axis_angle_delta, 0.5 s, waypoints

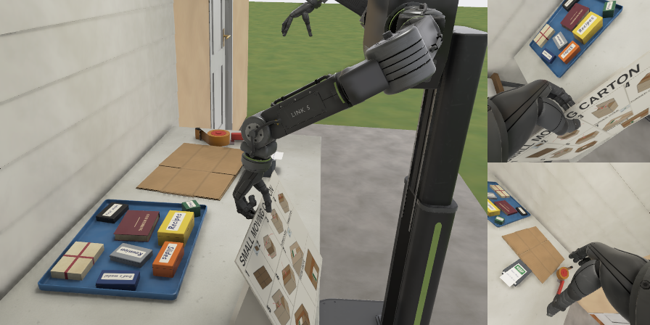R 313 -459 541, 0 0 -100, 100 0 0, 81, tips 13 -10 103, 18 89 104, 3 90 105, -11 90 102, -24 88 86. L 421 411 255, -49 5 -87, -87 9 49, 22, tips 13 -22 105, 20 -57 105, 5 -57 106, -9 -34 52, -18 -33 48. Base. Camera 412 1277 746, 5 -92 -40, -100 -6 1

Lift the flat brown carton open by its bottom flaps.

right position: 0.0 0.0 0.0; rotation: -0.34 -0.73 0.59 0.1
left position: 2.1 -0.2 7.9; gripper: 4.0; thumb: 0.0 0.9 0.0; index: 0.0 -0.9 0.0; middle: 0.0 -0.9 0.0; ring: 0.0 0.0 0.3; little: 0.1 0.0 0.1
